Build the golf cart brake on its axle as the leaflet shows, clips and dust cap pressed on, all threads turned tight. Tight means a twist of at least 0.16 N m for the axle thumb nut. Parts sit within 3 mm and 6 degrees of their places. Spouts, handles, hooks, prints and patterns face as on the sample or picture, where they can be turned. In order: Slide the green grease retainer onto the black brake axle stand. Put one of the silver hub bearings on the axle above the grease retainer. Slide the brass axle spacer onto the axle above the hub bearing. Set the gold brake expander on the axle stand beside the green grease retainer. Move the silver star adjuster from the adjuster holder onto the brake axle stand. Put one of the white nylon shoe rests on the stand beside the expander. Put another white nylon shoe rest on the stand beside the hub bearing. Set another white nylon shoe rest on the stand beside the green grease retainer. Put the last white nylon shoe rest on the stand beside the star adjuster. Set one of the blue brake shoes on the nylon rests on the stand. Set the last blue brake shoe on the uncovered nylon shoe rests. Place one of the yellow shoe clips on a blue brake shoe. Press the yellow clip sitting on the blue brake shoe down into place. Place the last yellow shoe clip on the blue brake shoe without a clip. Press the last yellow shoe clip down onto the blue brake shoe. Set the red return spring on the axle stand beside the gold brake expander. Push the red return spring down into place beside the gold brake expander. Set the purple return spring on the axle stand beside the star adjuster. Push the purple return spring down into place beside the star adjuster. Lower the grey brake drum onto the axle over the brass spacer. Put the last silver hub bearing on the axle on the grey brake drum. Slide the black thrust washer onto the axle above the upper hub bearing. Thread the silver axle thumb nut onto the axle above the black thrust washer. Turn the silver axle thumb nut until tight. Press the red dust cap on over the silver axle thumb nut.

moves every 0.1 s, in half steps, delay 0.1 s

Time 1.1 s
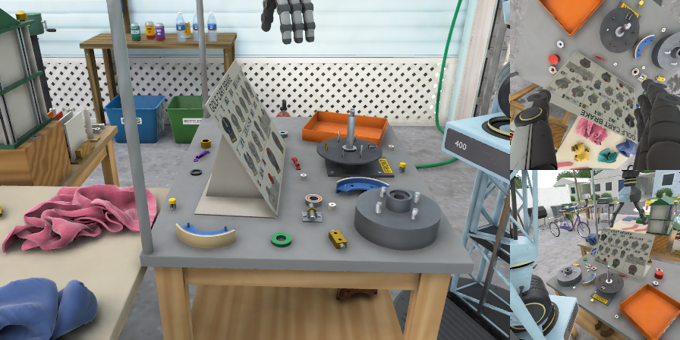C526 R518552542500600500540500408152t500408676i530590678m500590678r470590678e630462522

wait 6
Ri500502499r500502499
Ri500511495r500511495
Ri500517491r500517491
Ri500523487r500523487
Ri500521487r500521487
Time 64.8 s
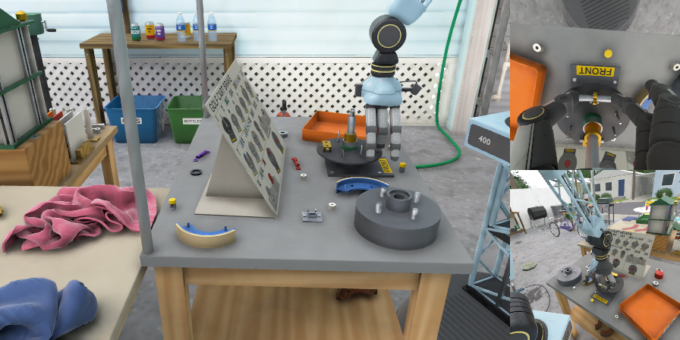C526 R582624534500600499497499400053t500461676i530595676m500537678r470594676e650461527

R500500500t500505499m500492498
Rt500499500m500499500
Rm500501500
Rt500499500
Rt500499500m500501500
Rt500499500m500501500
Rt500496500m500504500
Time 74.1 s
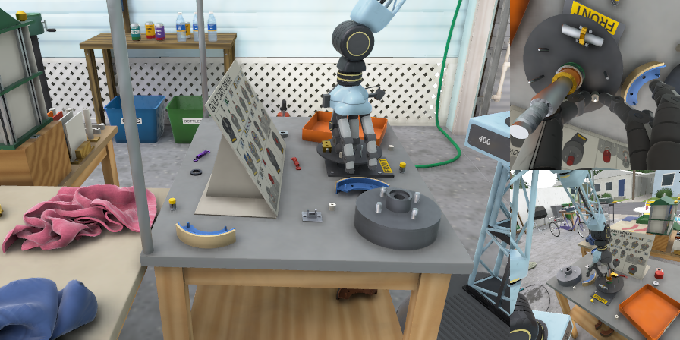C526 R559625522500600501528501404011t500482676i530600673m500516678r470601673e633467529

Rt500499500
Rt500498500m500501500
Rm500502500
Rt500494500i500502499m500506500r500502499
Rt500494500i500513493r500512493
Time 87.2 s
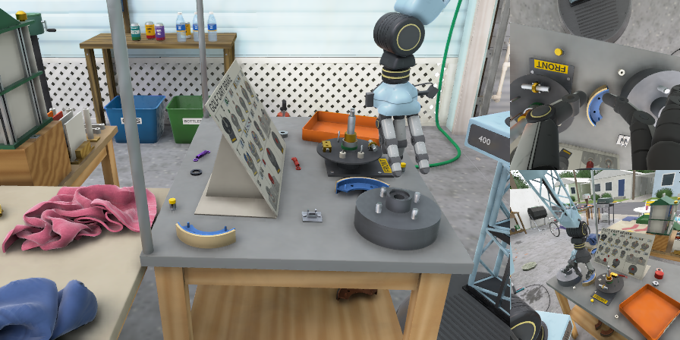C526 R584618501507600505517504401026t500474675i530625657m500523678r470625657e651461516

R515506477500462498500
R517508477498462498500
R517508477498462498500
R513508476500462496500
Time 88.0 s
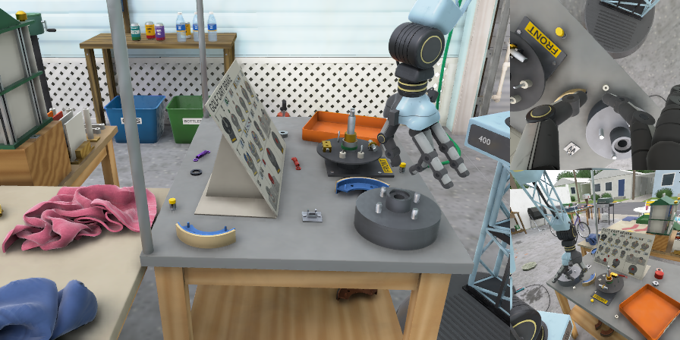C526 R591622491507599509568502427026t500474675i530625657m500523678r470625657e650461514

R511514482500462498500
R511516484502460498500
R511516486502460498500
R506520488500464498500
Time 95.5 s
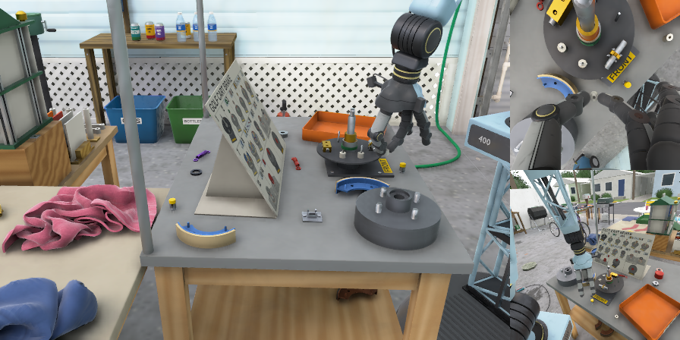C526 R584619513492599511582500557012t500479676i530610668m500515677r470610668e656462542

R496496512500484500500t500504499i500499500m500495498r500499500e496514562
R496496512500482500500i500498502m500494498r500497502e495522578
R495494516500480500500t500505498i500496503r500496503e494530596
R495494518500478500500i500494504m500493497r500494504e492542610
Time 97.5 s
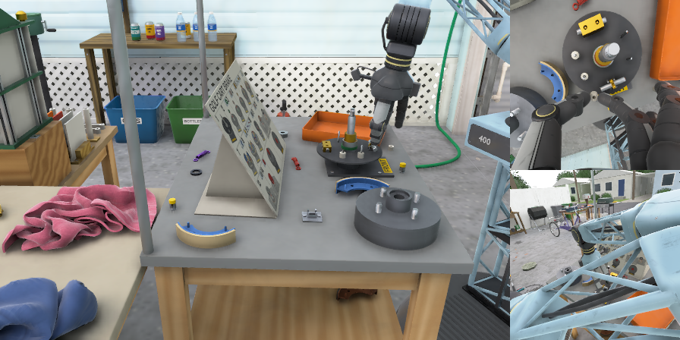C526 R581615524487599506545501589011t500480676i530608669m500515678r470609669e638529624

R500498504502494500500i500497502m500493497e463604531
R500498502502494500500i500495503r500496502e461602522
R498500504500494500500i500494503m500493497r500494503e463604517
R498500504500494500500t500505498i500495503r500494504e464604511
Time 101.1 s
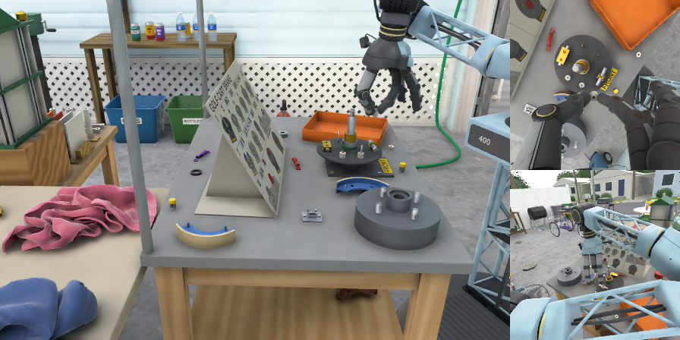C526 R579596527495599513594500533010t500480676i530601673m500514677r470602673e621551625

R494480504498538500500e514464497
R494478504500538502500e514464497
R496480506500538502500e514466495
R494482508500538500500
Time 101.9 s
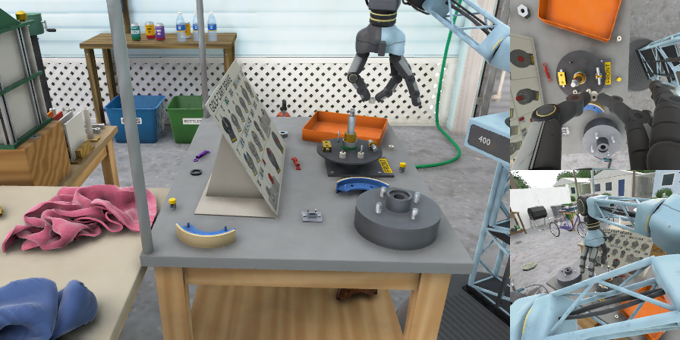C526 R576589530503599514597500477010t500480676i530601674m500514677r470600673e631531621

R485494517498538500500
R485496517500538502500
R483496519500538502500
R481496517500538500500
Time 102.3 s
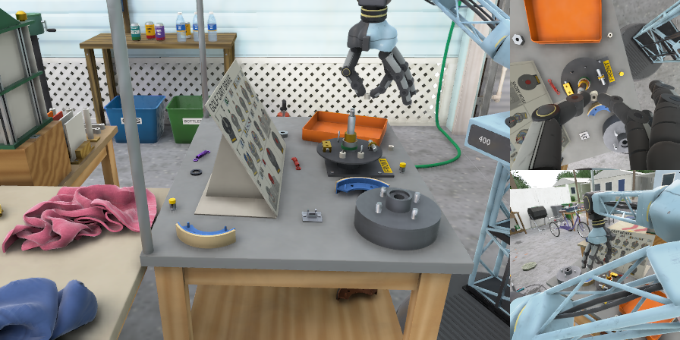C526 R573588534506599512587501450010t500480676i530601674m500514677r470600673e635525620

R483496519500540500500e512484496
R483496519500540500500
R483496519500538500500
R483496519500538500500
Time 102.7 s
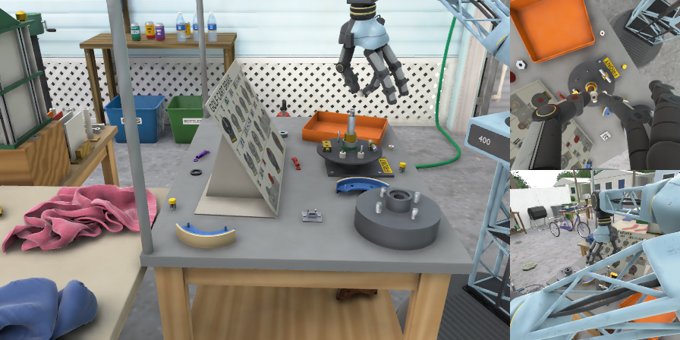C526 R569587538510599509569500427010t500480676i530601674m500514677r470600673e638522620

R483496519500538502500
R483496519500538502500
R483496519502538500500e510484494
R483498517500538500500
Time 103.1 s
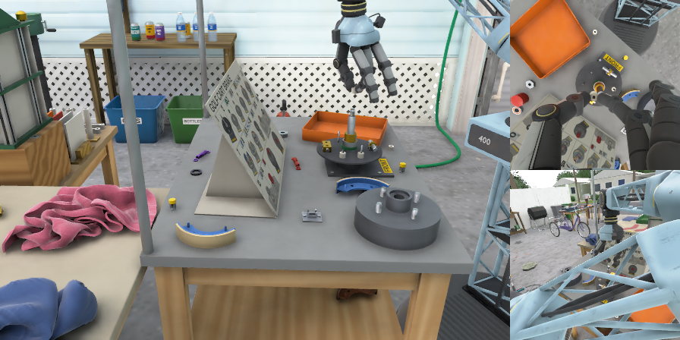C526 R566586542512599506546500411010t500480676i530601674m500514677r470600673e641518618

R485500515500540500500
R489502516500540500500
R490506512500538500500
R492510512500538500500e510490496
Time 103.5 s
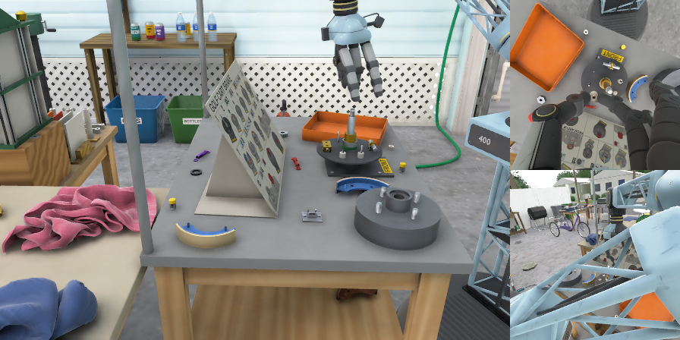C526 R563587545513599502518500402010t500480676i530601674m500514677r470600673e643514617

R492512510500538502500e510490496
R494514508500540502500e512488494
R496516508500540500500e512486494
R496516506500538500500e510488494
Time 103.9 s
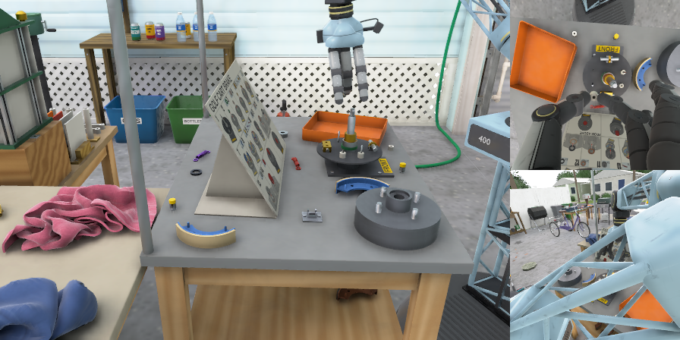C526 R561590547513599498489500401010t500480676i530601674m500514677r470600673e646511616

R496516506500538500500e510486494
R496518504500538500500e512486492
R498520504500538500500e512486492
R498520504500538502500e512488494
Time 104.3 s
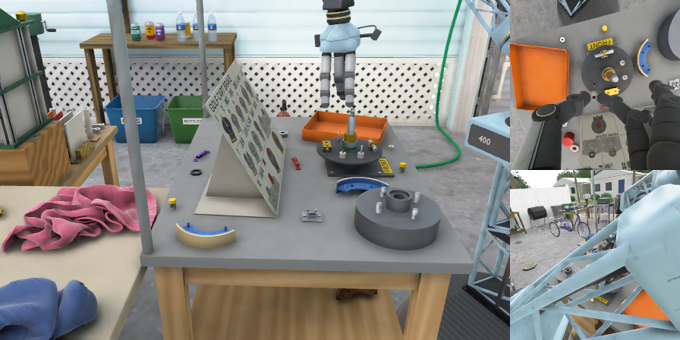C526 R560594547513599495462500408010t500480676i530601674m500514677r470600673e648508614

R498520504500540502500e514486495
R500522502500540500500e512486492
R500522502500538500500
R498522502500538500500
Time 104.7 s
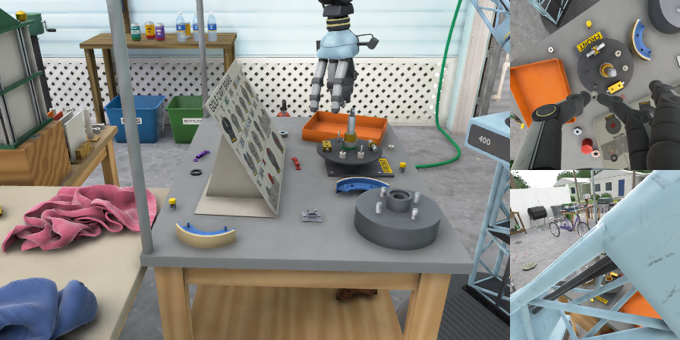C526 R560599548510599492437500423010t500480676i530601674m500514677r470600673e650505612

R500522502500538500500
R500524502500538502500e510486492
R500522502500540502500e512486492
R500522500500540500500
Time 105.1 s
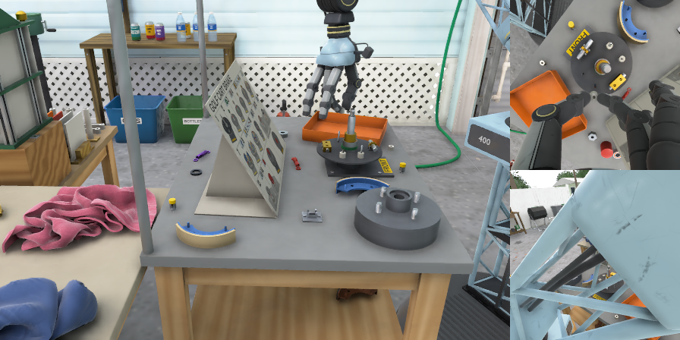C526 R560604548507599489417500444010t500480676i530600674m500514677r470600673e652502610

R500526500500534500500
R500528500500528502500
R502528502500518502500
R502524500500508500500
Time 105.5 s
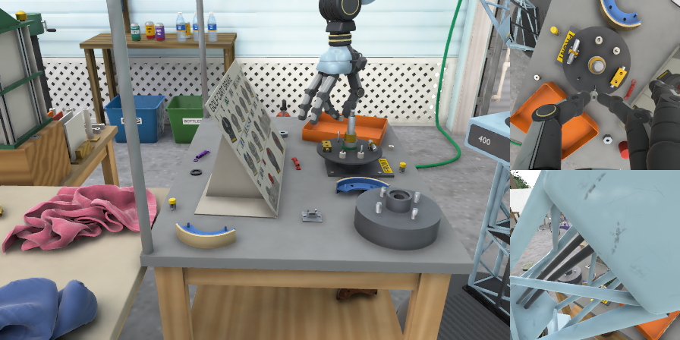C526 R560609548504599488407499462010t500480676i530600674m500514677r470600673e652499608

R500520498t500504499m500493497
R500514500t500503499i500503498m500496498r500503499
R500508500i500506496r500506497e498510508
R500504500i500507496r500507496e500508508
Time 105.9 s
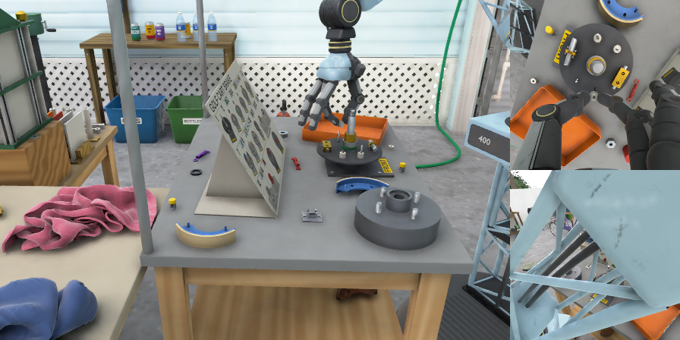C526 R560613548505599488407500463011t500480676i530603672m500514677r470603672e651500608

R500504500i500506496r500506497
hold
hold
Ri500502499r500501499
hold
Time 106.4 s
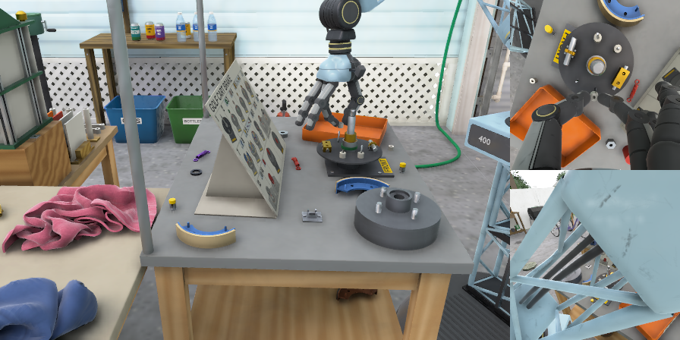C526 R560613548505599488407500463011t500480676i530610668m500514677r470609669e651501609

hold
Re502488490
Re501468470
Re502454454
Re500450448
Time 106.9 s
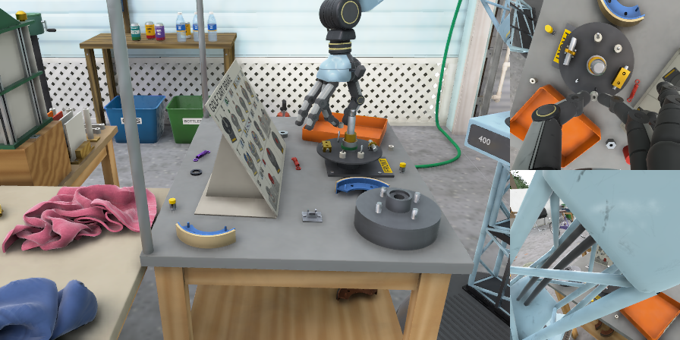C526 R560613548505599488407500463011t500480676i530610668m500514677r470610668e651495603

R500498500e500452448
Re498456448
Re498460448
Re498462448
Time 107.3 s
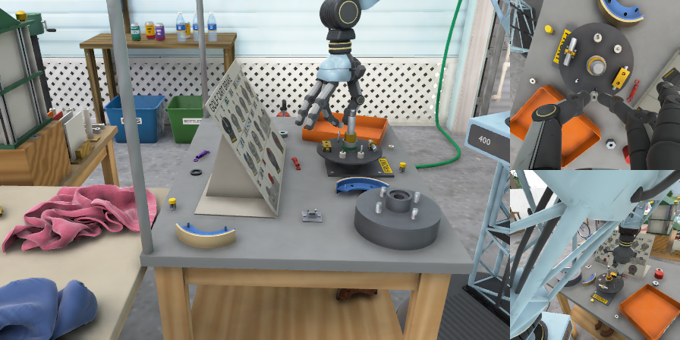C526 R560613548505599488407500463011t500480676i530610668m500514677r470610668e650486592

Re496464448
Re496466450
Re494470452
Re494472452
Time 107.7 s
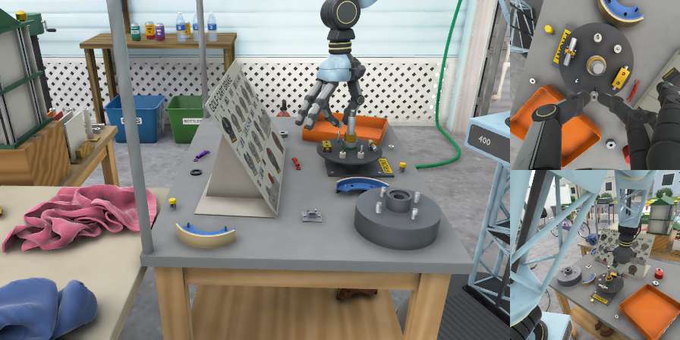C526 R560613548505599488407500463011t500480676i530610668m500514677r470610668e649479582

Re494474452
Re494476452
Re494478454
R500498500e494480456
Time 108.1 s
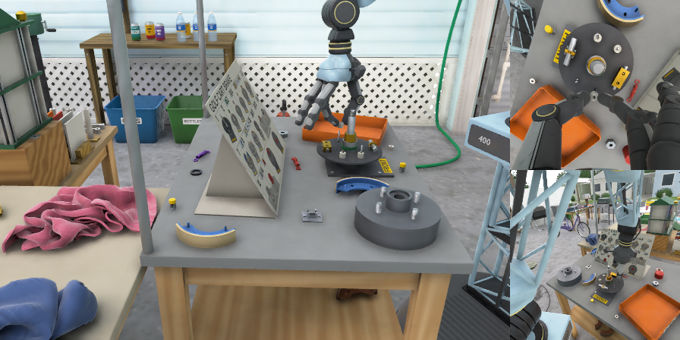C526 R560613548505599488407500463011t500480676i530610668m500514677r470610668e647474572

Re494482458
Re494484458
Re494484460
Re491486462
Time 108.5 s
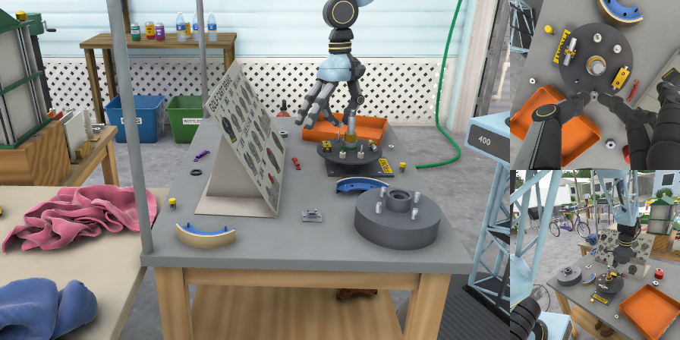C526 R560613548505599488407500463011t500480676i530610668m500514677r470610668e646471563

Re493488462
Re493490464
Re493490466
Re493490468
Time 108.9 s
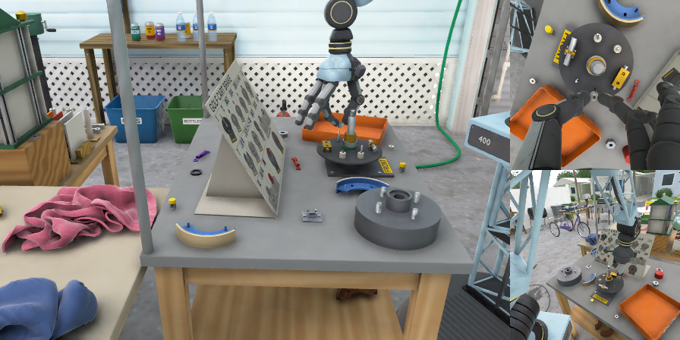C526 R560613548505599488407500463011t500480676i530610668m500514677r470610668e644469555

Re495494474
hold
hold
hold
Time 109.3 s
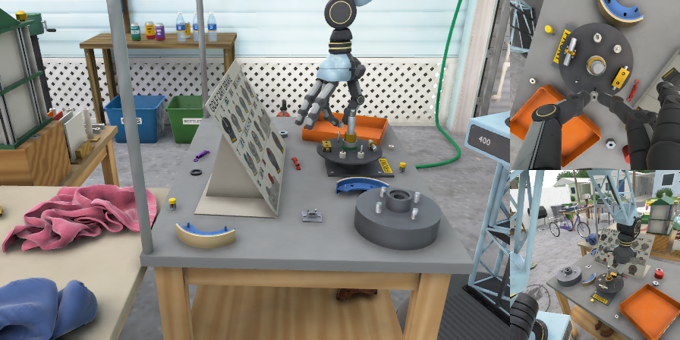C526 R560613548505599488407500463011t500480676i530610668m500514677r470610668e643468552

R496508500500500502500
R496518498
R498520498500500502500
R498516498
R500518500
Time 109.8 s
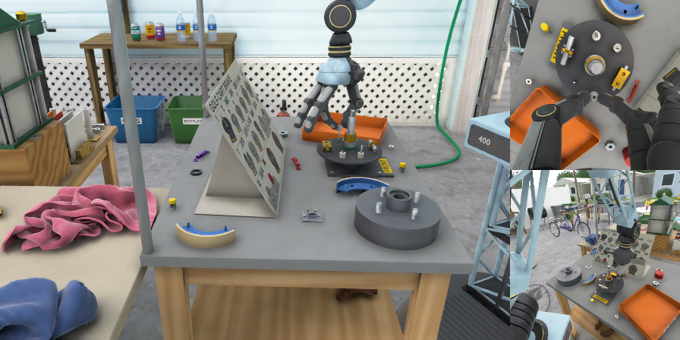C526 R559616548503599488407499463011t500480676i530610668m500514677r470610668e641469554

R500524500
R500528502
R500530500
R500526500
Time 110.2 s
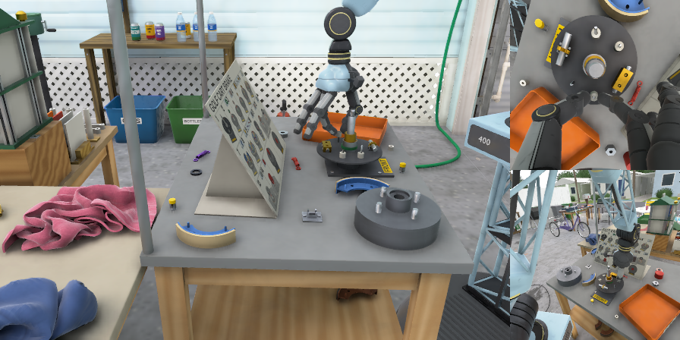C526 R559622548504599488407499463011t500480676i530610668m500514677r470610668e638471556

R500518500
R500508500
hold
R500500500
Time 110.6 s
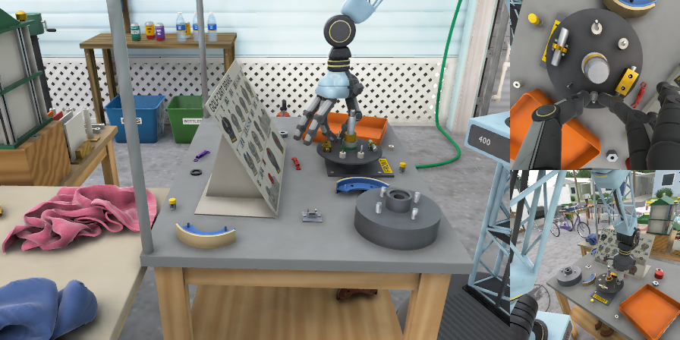C526 R559625548503599488407499463011t500480676i530610668m500514677r470610668e636472557

hold
Rt500502500m500496499
Rt500501500m500499500
Rt500499500m500501500
hold
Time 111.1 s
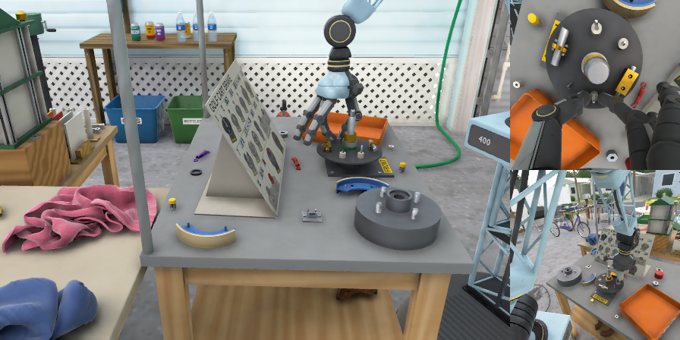C526 R559625548503599488407499463013t500479676i530610668m500516677r470610668e636472557

Rt500499500m500501500
Rt500498500m500501500
Rt500496500m500503500
hold
Rt500496500
hold
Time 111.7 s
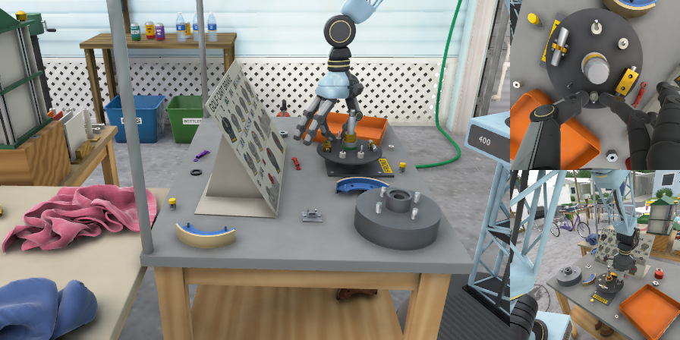C526 R559625548503599488407499463019t500476676i530610668m500518677r470610668e636472557

R500498500t500497500m500501500
R500488500t500497499i500506496m500504500r500506496
R500476500500502500500t500499499i500510493r500510493
R502470500502516500500t500501500i500512491r500511491
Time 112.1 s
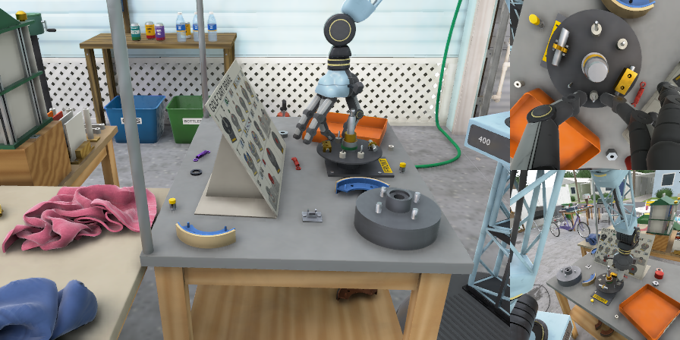C526 R559622548503599488407499464025t500473676i530614665m500521677r470615665e638471556

R504470500504532500500i500509493m500502500r500509493
R508472500504538500500i500506495r500506495
R512474502504540500500m500501501
R514480505504540500500
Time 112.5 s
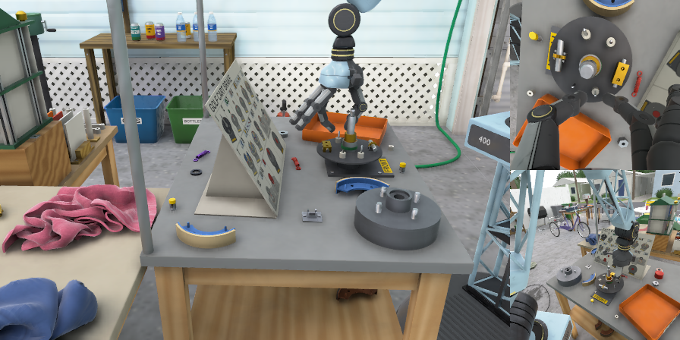C526 R561617549500599490401499488025t500474676i530623658m500523678r470623658e643467548

R514484505504538500500i500501499r500502498
R516486505504538498500
R520488507502538498500
R522492507502538498500
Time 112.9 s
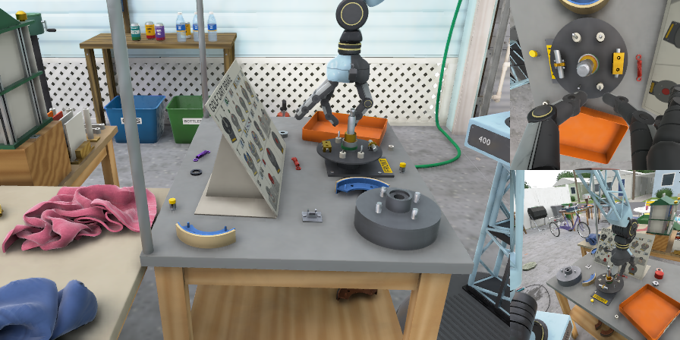C526 R564614550498600493401499517026t500474676i530624657m500524678r470622659e648464542

R522492509502540496500
R522494509502540494500
R524498509502538494500
R526500509502538496500
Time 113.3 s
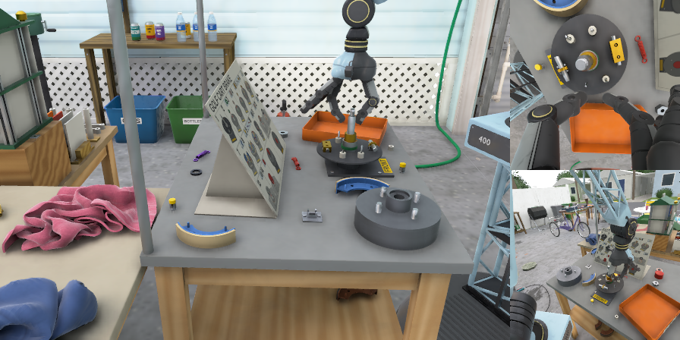C526 R569613552499600494411502545026t500474676i530624657m500524678r470623659e651463539

R528500511502538496500
R528502511502538496500
R530504511502538494500
R530506511502538494500
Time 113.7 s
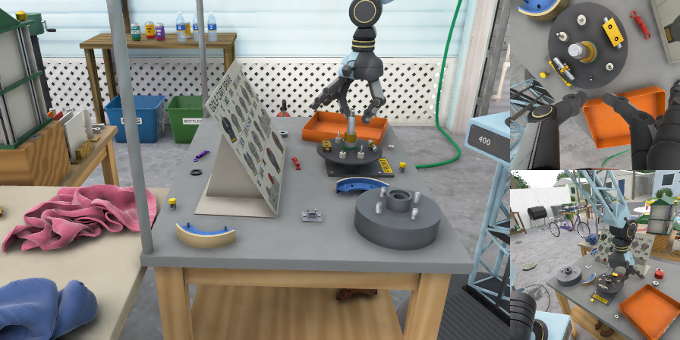C526 R575613554501600496427504568026t500474676i530624657m500524678r470623659e653462536

R530506511502538496500
R532508511502538496500
R534508511502538496500
R532510511504538494500
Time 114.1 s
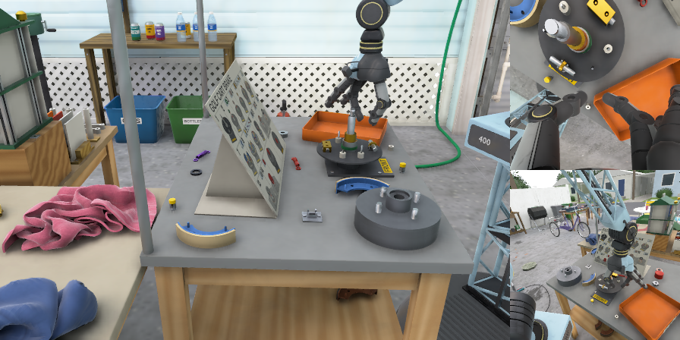C526 R581615557503600497450504586026t500474676i530624657m500524678r470623659e655461535

R532510511502540494500
R532510513502540496500
R532510513502538496500
R532510511502538494500
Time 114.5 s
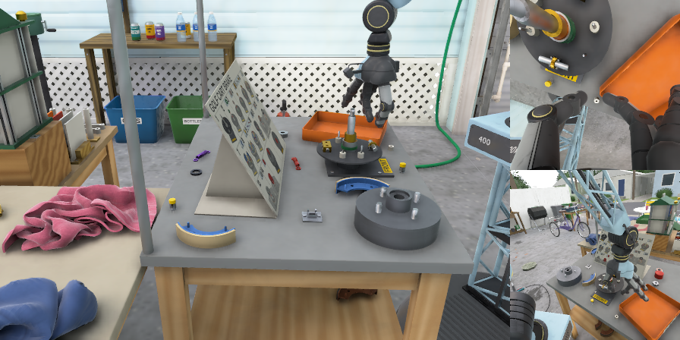C526 R588617559505600497477504597026t500474676i530624657m500524678r470623659e656461534

R528512511502538494500
R528512511502538496500e502500508
R528514511502538496500
R530514511502538496500
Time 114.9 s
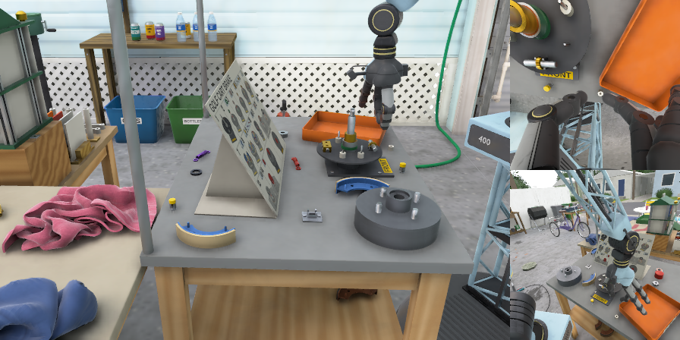C526 R594619562507600496506503600026t500474676i530624657m500524678r470623659e656461535

R526516509502538494500
R524516509504538494500
R522518509502538496500
R520518509500538496500
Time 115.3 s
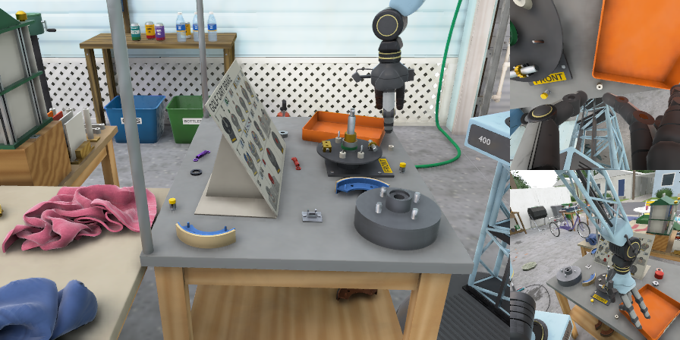C526 R599623564509599496533501594026t500474676i530624657m500524678r470623659e655461536

R520520509498538496500
R514526507498536496500
R508530502498532496500
R502528502500520498500
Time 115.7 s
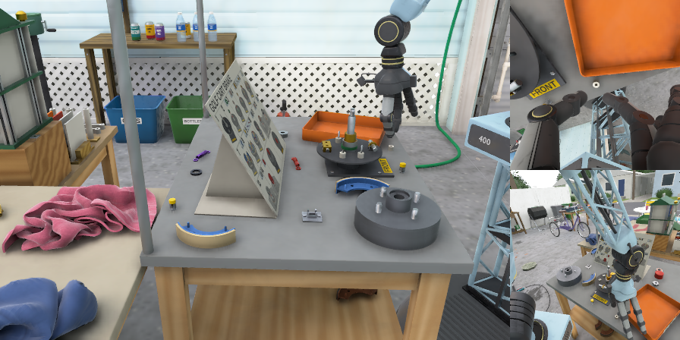C526 R603628565511599491557501582026t500474676i530624657m500524678r470623659e651463540

R500524500
R500516500
R500512500
hold
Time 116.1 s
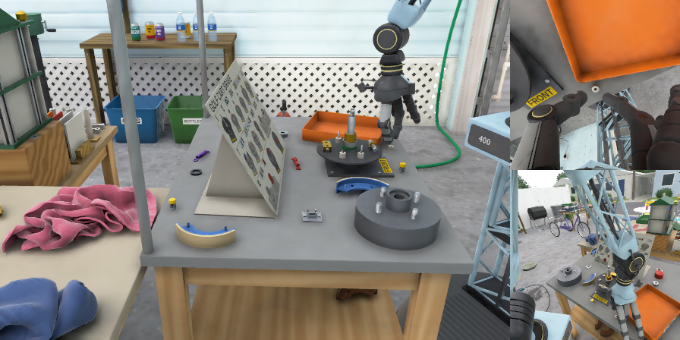C526 R602632565511599491560501580026t500474676i530624657m500524678r470623659e647464543

R500504500
hold
hold
hold
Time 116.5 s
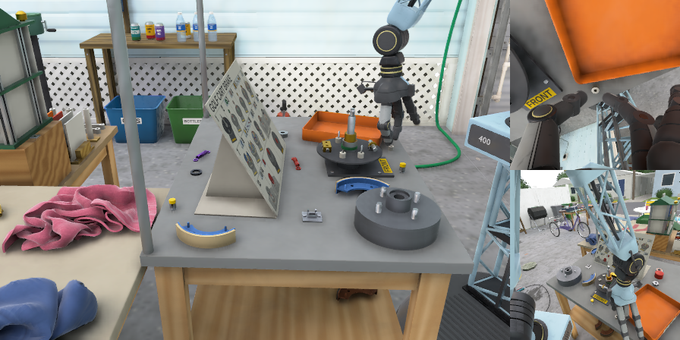C526 R602633565511599491560501580026t500474676i530624657m500524678r470623659e647465543

R502506498500498500500
R500516498
R500524500
R500528500e479512521
